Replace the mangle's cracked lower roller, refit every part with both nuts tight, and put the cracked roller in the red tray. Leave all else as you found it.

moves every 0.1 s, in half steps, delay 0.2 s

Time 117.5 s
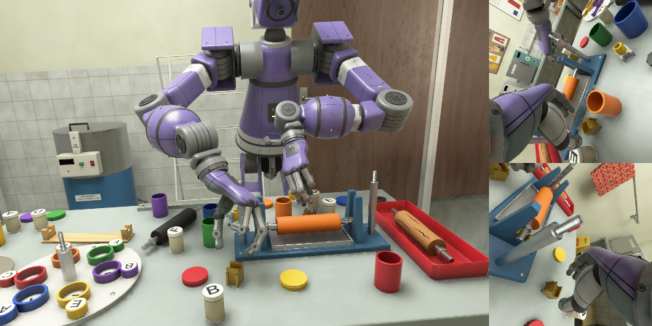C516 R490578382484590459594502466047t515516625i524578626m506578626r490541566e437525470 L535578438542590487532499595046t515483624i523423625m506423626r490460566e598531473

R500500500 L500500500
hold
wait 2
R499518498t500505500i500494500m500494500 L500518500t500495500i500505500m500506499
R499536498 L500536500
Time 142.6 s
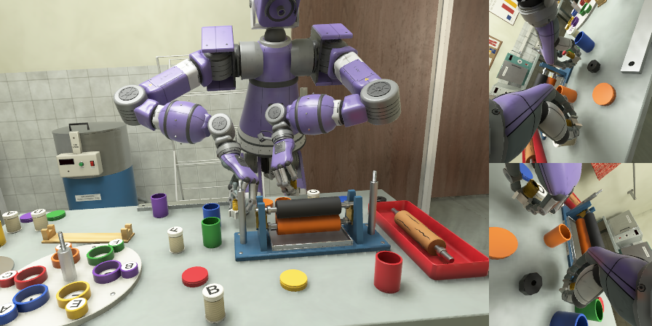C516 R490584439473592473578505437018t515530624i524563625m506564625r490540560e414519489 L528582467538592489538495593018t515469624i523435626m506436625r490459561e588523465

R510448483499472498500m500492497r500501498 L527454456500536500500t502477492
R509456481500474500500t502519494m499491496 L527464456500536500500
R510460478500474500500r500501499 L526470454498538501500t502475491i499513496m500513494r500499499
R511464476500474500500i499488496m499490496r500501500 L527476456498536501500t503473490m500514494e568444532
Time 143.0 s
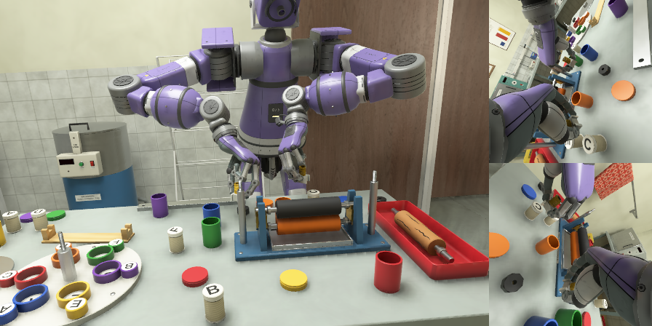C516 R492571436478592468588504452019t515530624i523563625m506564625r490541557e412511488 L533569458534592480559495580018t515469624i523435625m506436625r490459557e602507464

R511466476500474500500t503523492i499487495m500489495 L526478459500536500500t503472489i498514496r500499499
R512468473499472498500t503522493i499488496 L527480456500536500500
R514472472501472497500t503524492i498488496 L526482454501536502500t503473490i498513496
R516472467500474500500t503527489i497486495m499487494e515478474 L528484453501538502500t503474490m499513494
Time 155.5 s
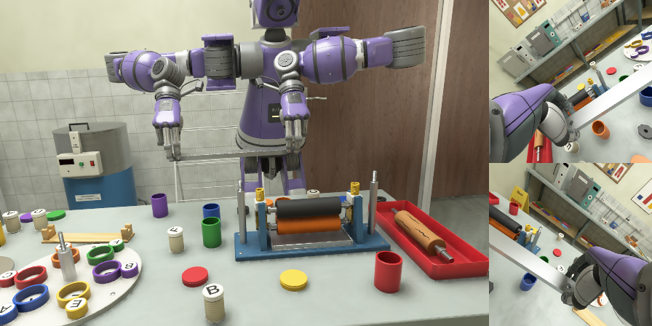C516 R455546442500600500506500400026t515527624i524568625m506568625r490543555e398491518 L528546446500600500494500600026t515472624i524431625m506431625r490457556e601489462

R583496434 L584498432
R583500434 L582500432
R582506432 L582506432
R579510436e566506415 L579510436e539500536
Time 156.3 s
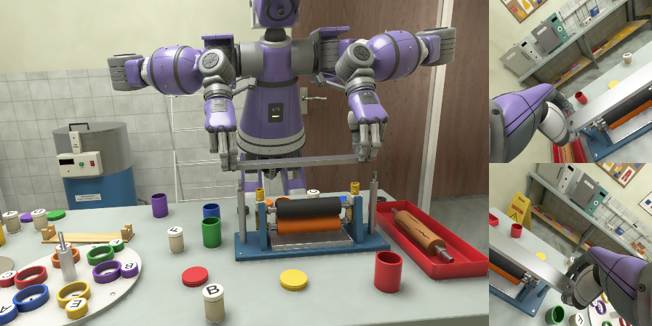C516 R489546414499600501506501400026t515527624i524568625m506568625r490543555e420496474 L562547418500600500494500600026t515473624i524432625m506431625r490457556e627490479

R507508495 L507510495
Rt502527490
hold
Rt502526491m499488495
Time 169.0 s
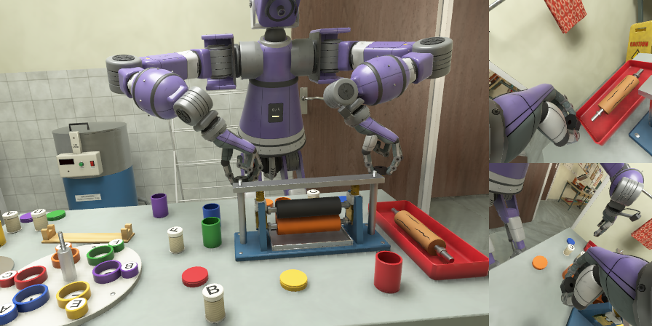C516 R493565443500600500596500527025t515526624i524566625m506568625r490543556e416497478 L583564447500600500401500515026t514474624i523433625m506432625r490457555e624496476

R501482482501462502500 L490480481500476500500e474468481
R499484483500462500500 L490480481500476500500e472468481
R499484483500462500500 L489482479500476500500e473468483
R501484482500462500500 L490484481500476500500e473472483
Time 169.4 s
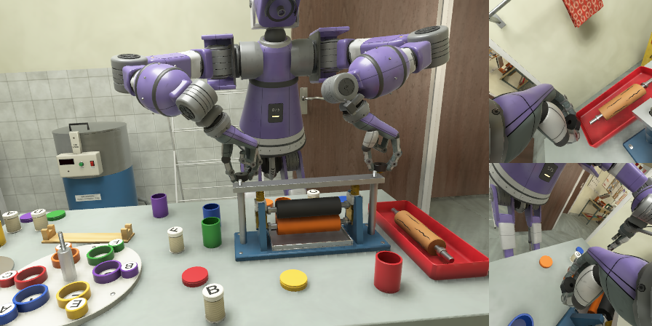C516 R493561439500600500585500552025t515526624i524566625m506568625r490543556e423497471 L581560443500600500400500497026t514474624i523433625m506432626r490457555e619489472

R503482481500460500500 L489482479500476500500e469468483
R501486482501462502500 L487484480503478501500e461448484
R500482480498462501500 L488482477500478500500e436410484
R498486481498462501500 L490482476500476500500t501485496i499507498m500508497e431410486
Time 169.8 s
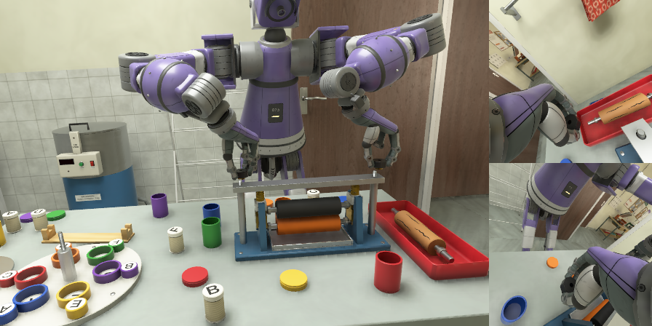C516 R493558435500600501566499575025t515526624i524566625m506568625r490543556e430496465 L579557439500600500402500479026t514474624i523433625m506432626r490457555e612483468

R498486481500462500500 L490480476500474500500t501483495i499508498m500509496e445442493
R501482478500462500500 L489480474498476501500e458468494
R503484477501462502500 L487484475500476500500e461486490
R501484478499462503500 L486482471500476500500e462496488
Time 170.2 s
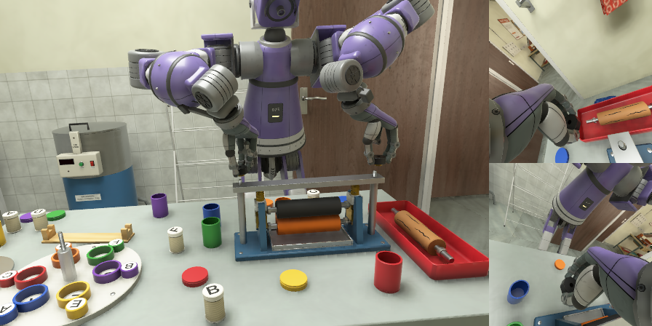C516 R493554431500600500543500590025t515526624i524566625m506568625r490543556e438494460 L576552433500600500408500462026t514474624i523433625m506433625r490457555e600467465

R501484478498462501500 L484482468500476500500e462500488
R500484474500460500500 L481482467500476500500
R501482471500462500500 L479480461500478500500
R502484469500462500500e550478485 L477486457500478500500
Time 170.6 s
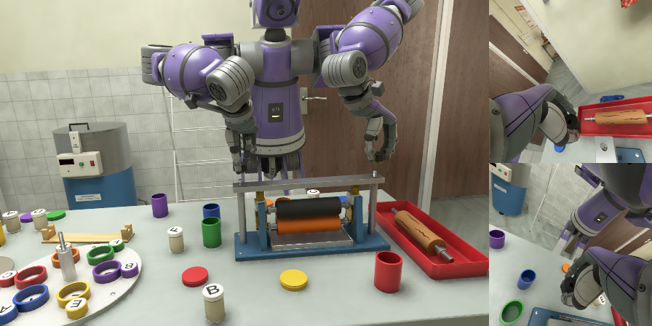C516 R493551426500600500516500599025t515526624i524566625m506568625r490543556e448492456 L573549427500600500416500446025t514473624i524433625m506433625r490457555e592465463

R502482464498460501500e555472485 L478492459500484500500
R502484458498462501500e562482487 L481500467500490500500
R502494454500468500500e570490490 L488508477498494501500
R501504456498476501500e568492491 L493514483
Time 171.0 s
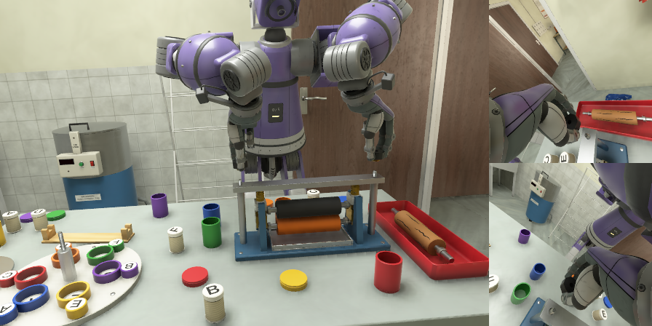C516 R493548420500600500490500600025t515526624i524566625m506568625r490543556e459489452 L569546420500600500425500434025t514473624i524433625m506433625r490457555e584470460

R501514471498486501500 L498516490
R500516485 L498512496499498498500
R498512496
R499502498498500501500t500516496m501493498
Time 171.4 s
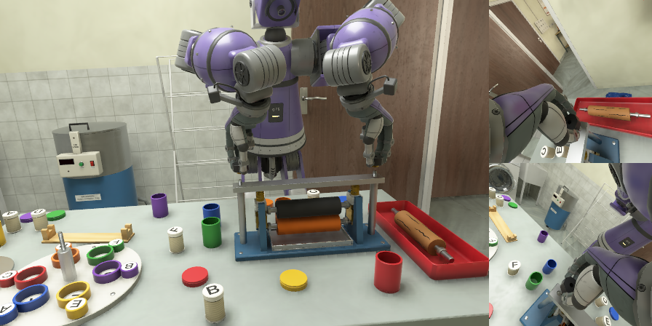C516 R493547411500600500469500595025t515526624i524566625m506568625r490543556e471488450 L567548415499600500427500432025t514473624i524433625m506433625r490457555e579474458

R500500500
hold
hold
hold
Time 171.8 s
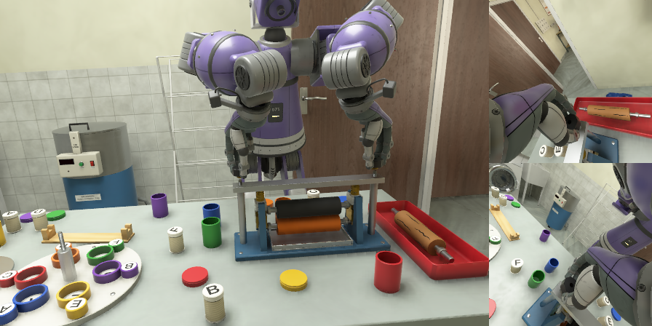C516 R493549410500600500468500595026t514526624i524566625m506568625r490543556e472489450 L567549415500600500428500431025t514473624i524433625m506433625r490457555e579475458

hold
R500502500 L502502499
R497506499502500499500 L501506497503502501500
R497510499 L501510497
R499512498 L499512498
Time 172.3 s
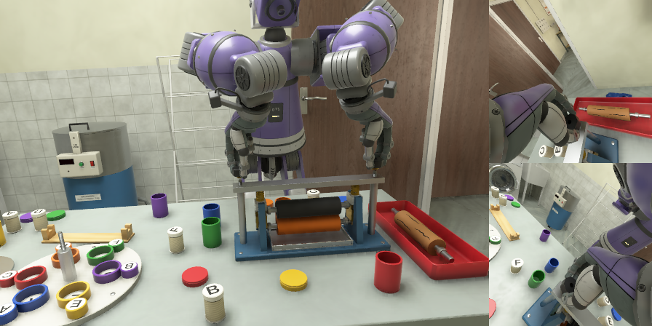C516 R493549410500600500468500595026t514526624i524566625m507568625r490543556e472489450 L567549415500600500428500431025t514473624i524433625m506433625r490457555e579475458

hold
Lt501487496i499506498m500507497
Lt501490497i499505498m501506498
hold
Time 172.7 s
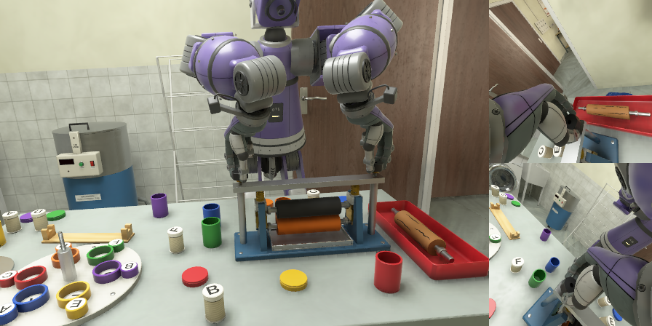C516 R493551410500600501468500595026t514527624i524566625m507568625r490543556e473490450 L567551414500600501427501431025t514473624i524433625m506432625r490457555e578477458

L500500500i499505499
R501502502 L500502500
R501504502500502500500 L500504500498502501500
R502504499t502516496m499492497 L501504502
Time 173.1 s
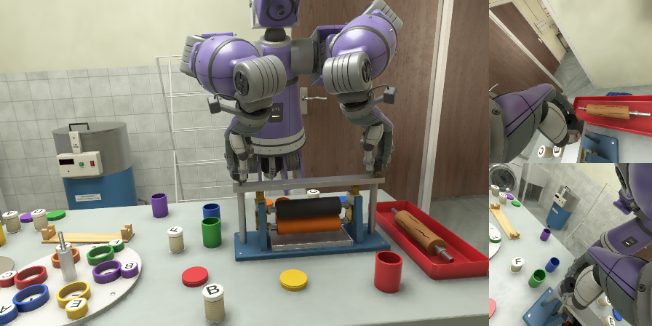C516 R493551410500600500468500595026t514527624i524566625m507568625r490543556e473490450 L567551414500600501427501432026t515474624i523433625m507432625r490457555e578477458

R502504499500506500500 L501502502500506500500
R503502501500524500500 L498502501500522500500e512498502
R500500500500546500500 L500502500500544500500e523494503
R503500501500572500500 L500500500500572500500t500488497e536484508
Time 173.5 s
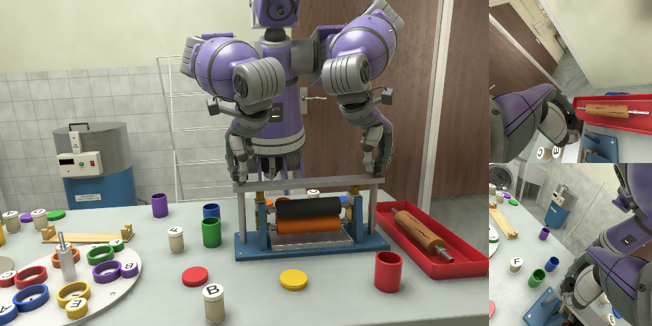C516 R493552410500600500473500596026t515527624i524567625m506568625r490543556e473491450 L567552415500600500424500435026t515474624i523433625m507432625r490457555e579476458

R502500499500594500500 L500498500500594500500t499489498e544476512
R502500499500604500500 L500498500500604500500
R502500499500604500500e397492522 L500500500500604500500t499486497i499507498m499507498e561474522
R502500499499608498500 L500500500500608500500t500484496i499508498m499508498
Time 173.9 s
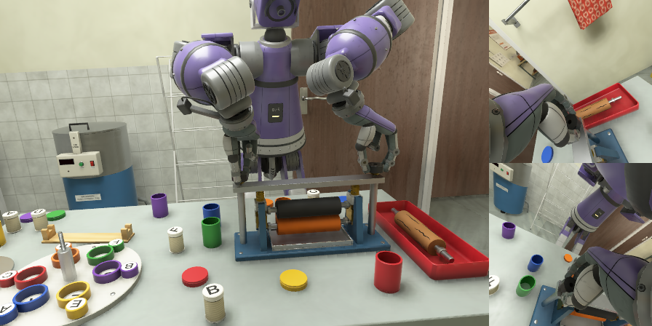C516 R493552410500600500520500598025t515527624i524567625m506568625r490543556e467493451 L567552415500600500403500477026t516474624i523433625m507432625r490457555e586473459

R502500499499608498500e384484543 L500500500500606500500t500484495m499508497e581490531
R499498498499608498500 L500500500500606500500e592506537
R501500497500606500500 L502500499501606502500t499484495m500509497
R501500497500606500500e421474553 L503500501501604502500e596522552
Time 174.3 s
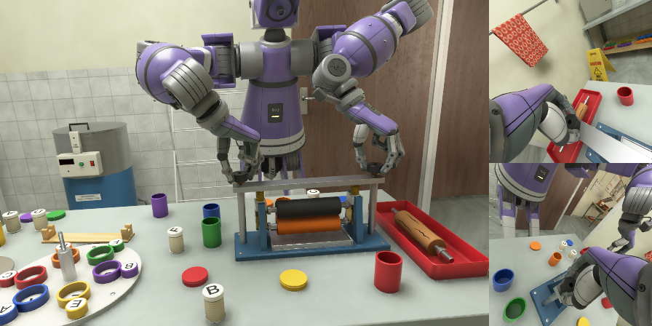C516 R493552410500600500588500547026t515526624i524567625m506568625r490543556e444491457 L567552415501600500420500561025t516473624i523433625m506432625r490457555e600469465

R499500498499602498500 L502500499500600500500
R499500498499592498500e458452540 L502500499498590501500
R499500498499578498500 L502500499498576501500e555524542
R501500497500570500500 L502500499500568500500
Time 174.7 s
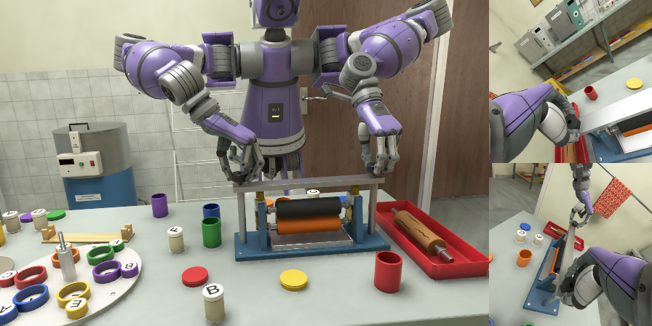C516 R493552411500600500597500474025t515526624i524566625m506567625r490543556e426485468 L567552415501600500483500599025t515473624i523434625m506433625r490457555e619473475

R499500498500562500500 L504500498503562501500t499486496i499506498m500508497
R499500498500556500500e514452503 L502500499503556501500i499507498
R500500500500554500500e504488500 L502500499500552500500t499484496m500509497
R500500500500556500500e491522499 L502500499500552500500
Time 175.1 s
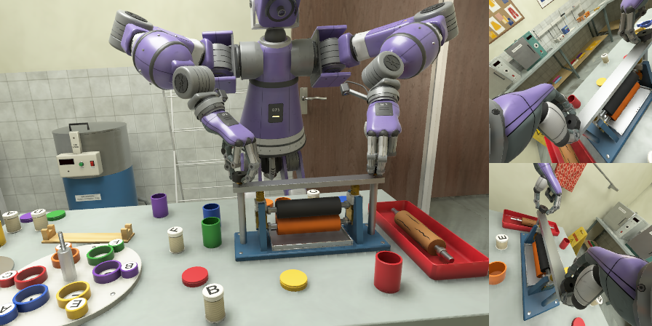C516 R493552411500600500577500436025t515526624i524566625m506567625r490543556e426472471 L567552415500600500527500596025t515473624i523434625m506433625r490457555e628476482

R499500498500556500500 L501500497500554500500t499486496m500508497e505514502
R499500498500560500500e494542492 L501500497500560500500e512550502
R499500498500562500500 L501500497500560500500t499483495e513570501
R497500497499568498500 L501500497500566500500e501572491
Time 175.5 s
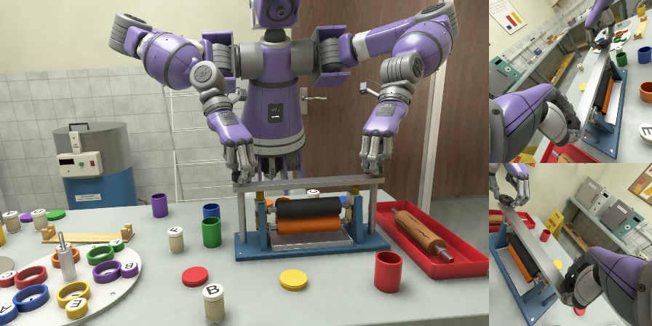C516 R494552411500600500541500409025t514526624i524566625m506568625r490543556e425473471 L567552415500600500566500575025t515474624i523434625m506433625r490457555e630475484

R497500499500580500500 L501500497500580500500t498483495e484568478
R499500498500594500500 L501500497500594500500
R499500498501602502500 L501500497502602499500
R497500499501606502500 L499500498502608499500
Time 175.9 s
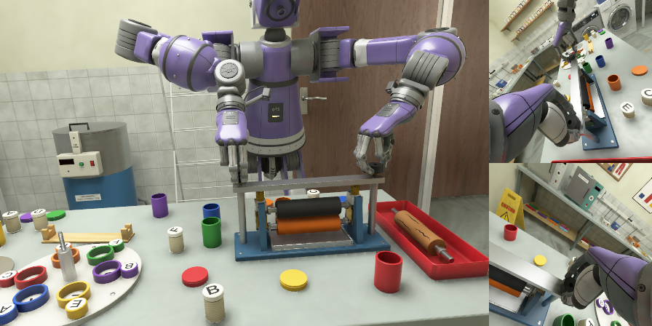C516 R493552410500600500488500401025t515527624i524566625m506568625r490543556e430477467 L567552415500600500595500532025t516473624i523434625m506433625r490457555e630490482

R498500501501606502500e585504459 L499500498500606500500e413510433
R498500501500606500500e587500465 L499500498500608500500
R498500501501606502500t500516495i499491497m500493498 L497500499501608497500
R500500500501604502500e571520478 L497500499501606497500t497485496m500509497e382494448
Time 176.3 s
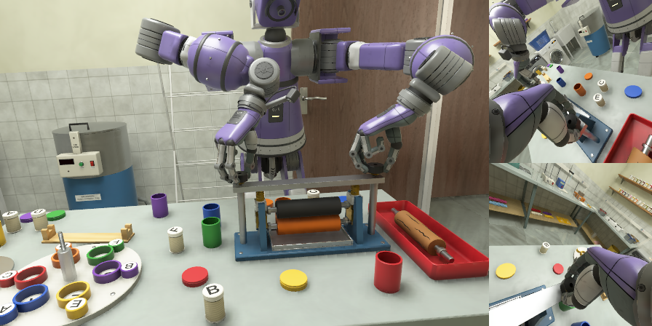C516 R493552410500600500422500438025t515527624i524566625m506568625r490543556e446479457 L567552415499600499590500456025t516473624i523433625m506432625r490457555e616496470

R499502503501606502500e572504485 L497500499501608497500
R501500502500602500500e567498489 L497500499501604497500
R500500500500580500500e549504492 L496500502501582497500
R501500502500558500500e533500497 L496500502500562496500
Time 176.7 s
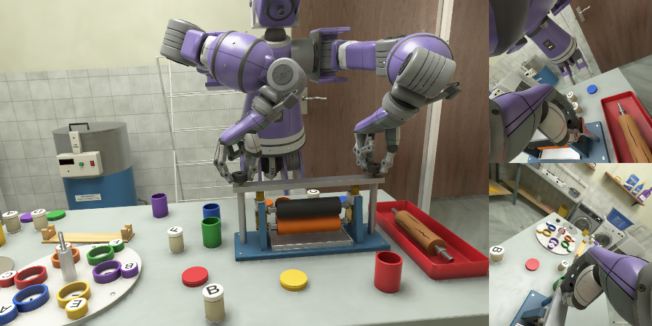C516 R493552410499600500401499510025t514527624i525566625m506568625r490543556e463481452 L567552415498600499533500406025t515473624i523433625m506432625r490457555e593495459

R501500502500530500500 L496500502501534497500
hold
hold
Rt501515497 Lt497486496
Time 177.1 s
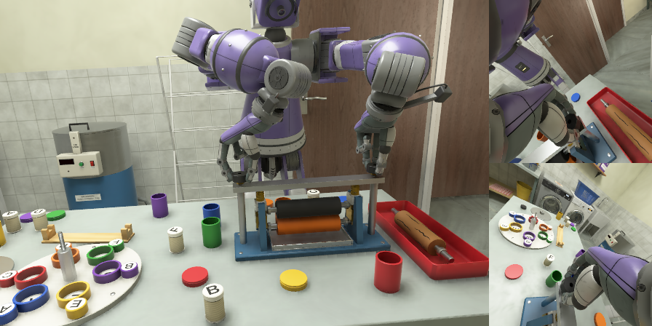C516 R493552410499600501411499545025t514527624i525566625m506568625r490543556e470481451 L567552415499600500497500400025t515473624i523433625m506432625r490457555e584494457

Rt500507499i499496499m500497499 Lt498493498i500503499m500504498
Rt500499500i500501500m500501500 L496500502499498498500t500501500i500499500m500500501
R500500500499496498500 Lm500499500
R500500500499492498500t500498500i500501500m500502500 L498500501501494497500t500502500i500498500m500498500
R500500500500474500500t500498500i500501500m500502500 L498500501502478499500t500502500i500498500m500498499
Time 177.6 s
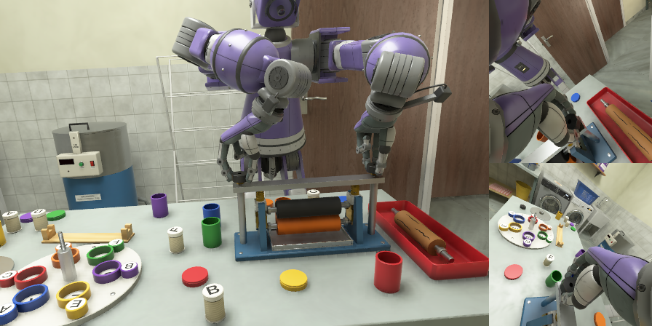C516 R493552410499600501411499545026t515526624i525567625m506568625r490543556e471481451 L567552415499600500497500400026t515473624i524433625m506432625r490457555e584494457

R500500500500454500500t500497500i500503500m500503500 L498500501500454500500t500503500i500497500m500497500e521498504
R498500501498428501500t500494500i499507500m500506500r500499504 L503500501499426498500t500507500i499493500m500494500r500502504
R497500499497406499500t500494500r500498506e455460513 L503500501500406500500i500494500r500501505
R500500500500396500500r500498508 L501500502500396500500r500501506
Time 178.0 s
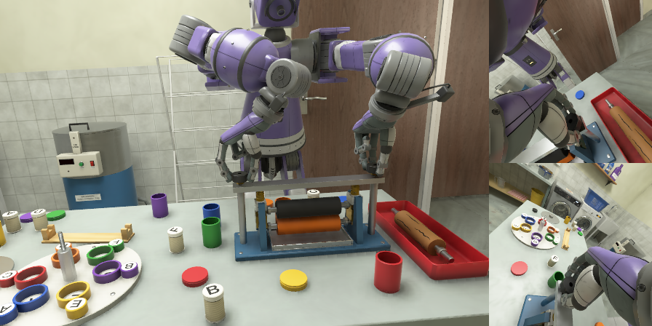C516 R493552410500600501404499528032t515523624i525569625m506571625r490543556e468479451 L567552415500600500515500401032t515476624i524429625m506429625r490457555e586494458

R500498500500392500500 L501498502500392500500r500501506e614496543
R500500500500394500500r500500504e434472524 L501500502501394502500r500501505
R499500503502396499500r500500502e421486529 L501500502499394503500r500501504
R501500502500396500500 L500498500498392501500
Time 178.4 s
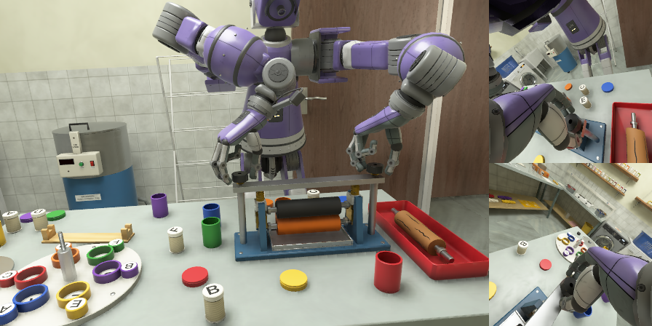C516 R493552410500600500410499456043t514518624i524576625m506576625r490540564e457472455 L567552415501600500577499436043t515482624i524424625m506424625r490459562e605494464

R500500500499394498500e400524541 L500498500498394501500
R498502501500402500500 L501500502499402503500e563474556
R496500500500410500500e421522545 L501500502499408503500e544452547
R498494496499418498500 L499494498498416501500
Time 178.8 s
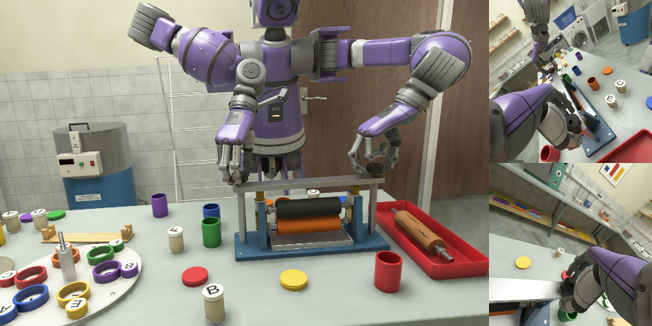C516 R494552410500600500467500406044t515517624i524576625m506576625r490540566e439471462 L567552414501600500600499509044t515482624i524424625m506424625r490460566e625491477

R497504499501428497500 L499506503500428500500
R499502498502436499500e476494521 L500500500501434502500e503478507
R499502498502438499500 L500500500501438502500
R499500498500440500500 L500500500498440501500e503506503
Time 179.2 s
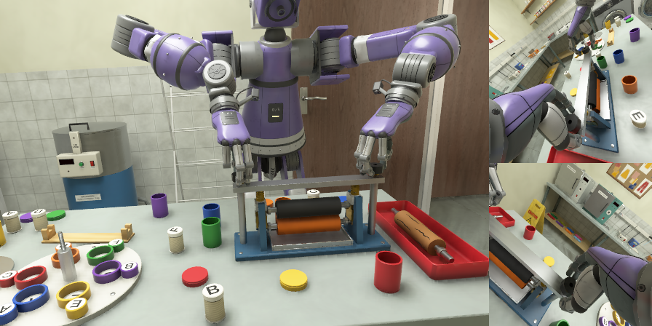C516 R493552411500600500528500404044t515517624i524576625m506576625r490540566e426475470 L567552415501600500576499565044t515482624i524424625m506424625r490460566e631481483

R497500499499442498500 L498498501498440501500e501526497
R499500498500444500500e486534504 L501500497500440500500e499536494
R501500497500440500500e481566502 L501500497500438500500
R500500500500434500500e490578496 L499500498498434501500
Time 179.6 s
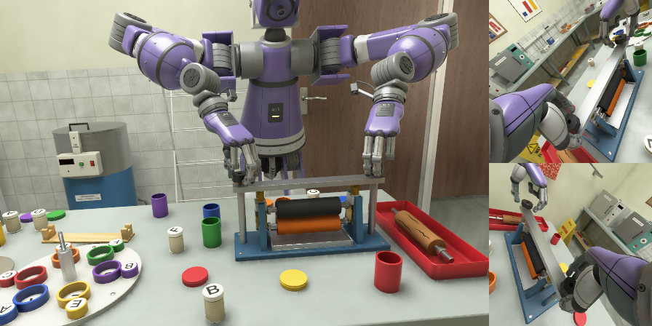C516 R493552411500600500562500422044t515517624i524576625m506576625r490540566e425473472 L567552415500600500546500589044t515482624i524424625m506424625r490460566e631482484

R498500501500428500500e501580491 L499500498498430501500
R498500501500418500500e521572478 L499500498500420500500
R500502500499406498500 L500500500502406499500
R502500499499396498500 L500500500500396500500e425500441
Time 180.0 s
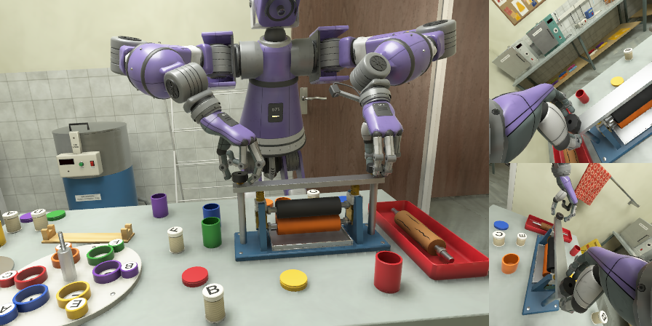C516 R493552410500600500593501463044t515517624i524576625m506576625r490540566e423488471 L567552415500600500494500600044t515482624i524424625m506424625r490460566e628486480

R502500499498394501500 L500500500500394500500e420496445
R502500499498392501500 L500500500500394500500
R502502499498392501500e614498447 L498502501502392499500e419506452
R502502499499392503500 L498504501502394499500e414478463
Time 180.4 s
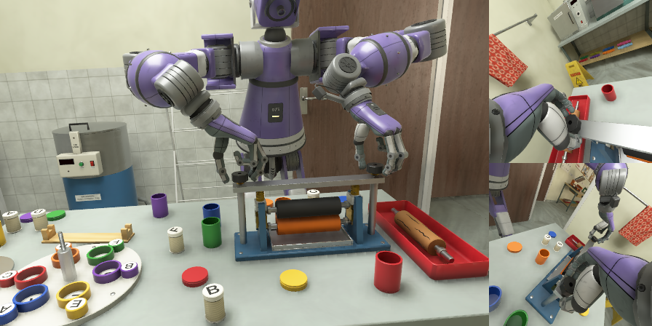C516 R493552410501600500594499534044t515517624i524576625m506576625r490540566e436496461 L567552415500600499429500571044t515482624i524424625m506424625r490460566e614486468

R500498500499392503500 L500500500502392499500e410458469
R500498500497394503500 L500498500502394499500e420464480
R499498498497394503500 L500498500500394500500e428484483
R499496498498408505500e560480494 L499498498500410500500
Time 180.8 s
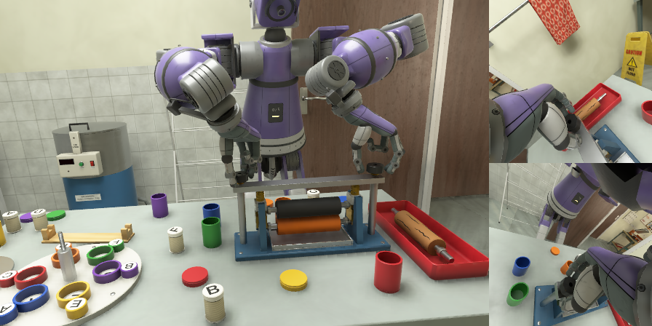C516 R493552410502600501542498591044t515517624i524576625m506576625r490540566e459496452 L567552415500600500400500499044t515482624i524424625m506424625r490460566e596483460

R499498498498426505500 L500500500500430500500
R499498498497454503500 L500500500500456500500e483512496
R497500499499480503500 L500500500
R497500499
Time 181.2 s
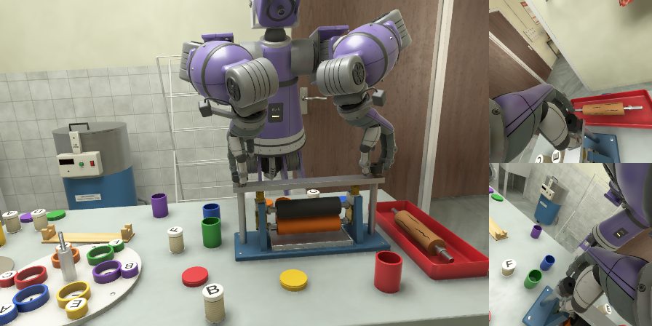C516 R494552411501600501482499598044t515517624i524576625m506576625r490540566e472493450 L567552415500600500419500442044t515482624i524424625m506424625r490460566e585483458

hold
Rm500499500 L500500500500500500500
Rt500506500i500494500m500494500 L500500500t500494500i500505500m500506500
Rt500512500i500489500m500488500 Lt500489500i500511500m500512500
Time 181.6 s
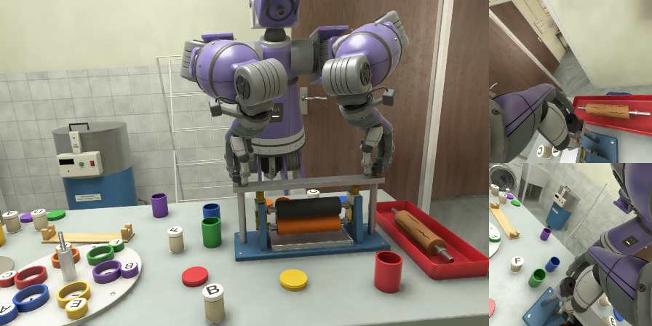C516 R493552410500600501468499595044t515517624i524576625m506576625r490540566e473492450 L567552415500600500427500432044t515482624i524424625m506424625r490460566e584483457

R499498498499502498500i500489500m500489500 L500502500500502500500t500489500i500511500m500512500
Rt501503500i499499500m500498499 Lt500499500i499500500m500501499
R500500500498504501500t501507498i499498499m500497498r500500498 L498500501500502500500t500495498i499500499m500502498r500500499
Rt502515496i499494498m500493497r500500497 L498500501500502500500t501487497i499503499m500505497r500500497
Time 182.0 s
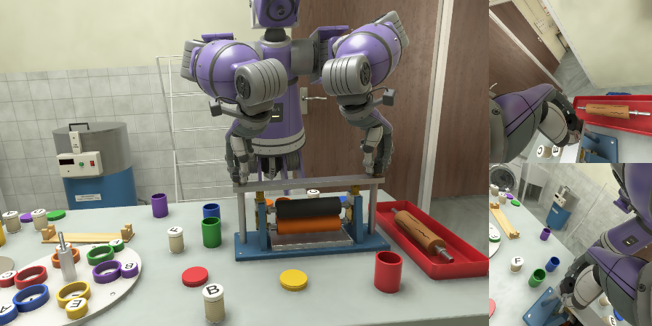C516 R493552410500600500468499595029t515525624i524569625m506568626r490540566e473492450 L567552415500600500427500431029t515475624i524431625m506431626r490460566e584483457

R500498500500516500500t502517495i499492498m500492497 L500500500500516500500t501484496i499507499m500508498
R500498500500536500500t502517495i499490498m500490497r500500497e496498500 L501500502500536500500t500491498i500504499m500505498r500500497
R500498500500562500500r500500497 L501500502500562500500t499491498i500505499m500506499r500500497
R500498500500586500500t502515496i499491498m500492497 L500500500500586500500t499490498e531462513
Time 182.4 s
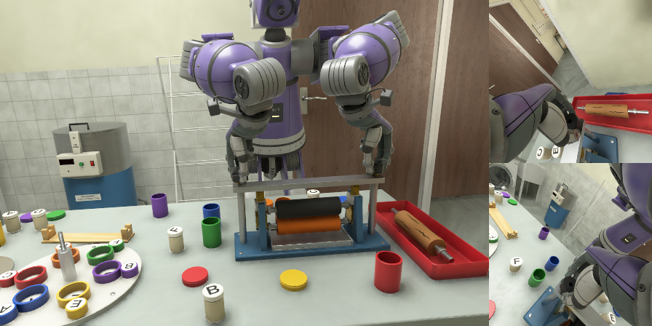C516 R493552410500600500471500596026t515527624i524568625m506568625r490540563e472493450 L567552415500600500425500433027t516473624i523431625m506432625r490460564e584483457

R500500500499602498500t502513497i498492498m500493498r500500497 L500500500500602500500t499489497r500500497
R500500500499604498500t503515496 L500500500500604500500t500487497i499505499m500507498
R500498500500606500500t503517495i498491497m499492497r500501497e390494527 L500500500500604500500t500485496i499506499m500508497r500499497e557464526
R500498500500606500500 L500500500500606500500t500484496i499507499
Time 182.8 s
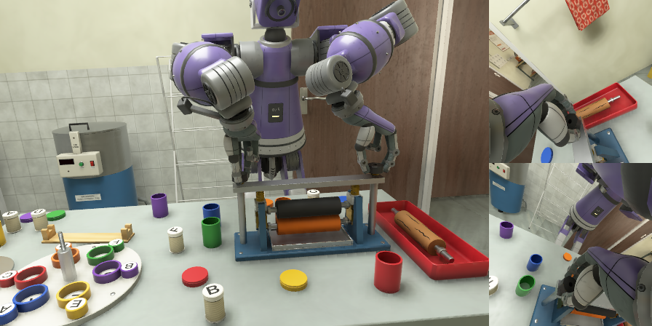C516 R493552410499600499532501595025t514527624i524568625m506567625r490540560e463493451 L567552415500600500401500489026t516473624i524432625m506432625r490459560e591476460

R500498500499604498500e390488547 L500500500500604500500t500483495i499508498m500510497r500499498e568474536
R500498500499606498500i499491498m500493498r500501499 L500500500501604502500r500499498e583498541
R500498500499608498500 L500500500501604502500
R500498500499608498500e424470556 L500502500501606502500e596528552
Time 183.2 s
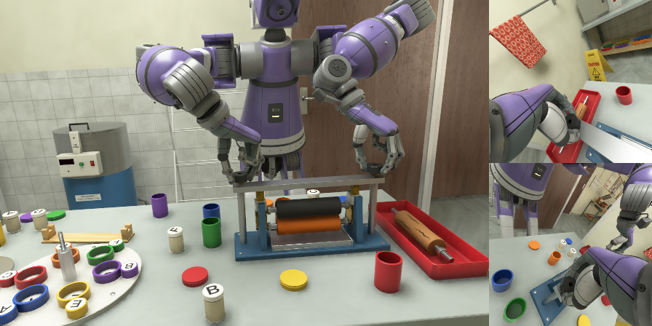C516 R493552410499600500584501554025t514527624i524567625m506566625r490541557e440492459 L567552415500600500416500554025t516473624i524433625m506433625r490459557e604470466

R501498502499598498500 L500500500500598500500
R503498501499582498500e471448530 L500500500500584500500
R502500499500572500500 L500500500500572500500
R500500500500568500500 L500502500500568500500t500486496i499506498m500508497r499499500
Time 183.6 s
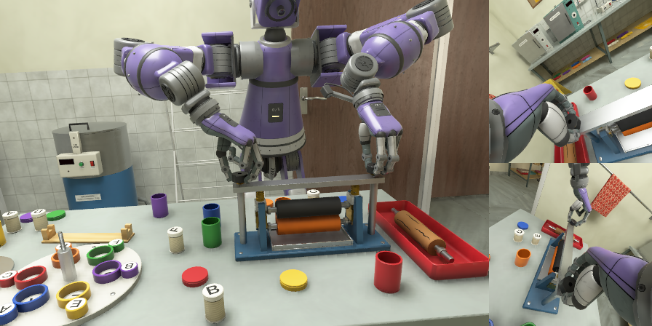C516 R493552410499600500596501472025t514527624i524567625m506566625r490542556e425486469 L567552415500600501485499599025t516473624i523433625m506433625r490458556e622473477

R501500502500564500500e504460505 L500502500501564502500t500488497i500504499m500507498
R503500501500562500500e499492503 L500502500501562502500i499505499
R502500499500562500500t505518495r499501499e497526497 L500502500500560500500t500487497
R502500499500560500500e496540495 L500500500500560500500t500485497i499506499m500508498e510522502
